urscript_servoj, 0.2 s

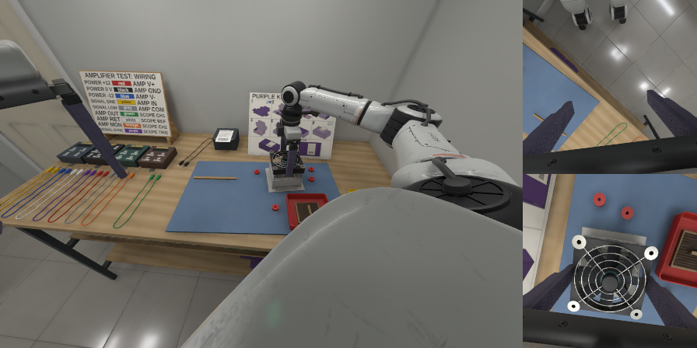R joints 59 76 -57 84 83 -92 -42, 433 -527 110, 0 0 -100, -75 66 0, 119. L joints 125 11 -98 77 124 -97 66, 441 15 363, 0 0 -100, 0 100 0, 128. Torso joints 395. Base. Head -47 43. Camera 127 -60 549, 50 -53 -68, -73 -69 0
servoj([1.0224, 1.3292, -0.9884, 1.4737, 1.4404, -1.6066, -0.7417]) # right
rq_move(17) # right
servoj([2.1896, 0.1851, -1.7173, 1.3402, 2.1667, -1.6876, 1.1467]) # left
rq_move(0) # left
set_torso([0.395])
set_base([0.000, 0.000, 0.0000])
set_head([-0.8121, 0.7488])

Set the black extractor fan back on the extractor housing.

servoj([1.0004, 1.3265, -0.9951, 1.4697, 1.4371, -1.5773, -0.7423]) # right
rq_move(34) # right
servoj([2.1897, 0.1857, -1.7172, 1.3411, 2.1667, -1.6873, 1.1469]) # left
set_base([0.000, 0.000, 0.0002])
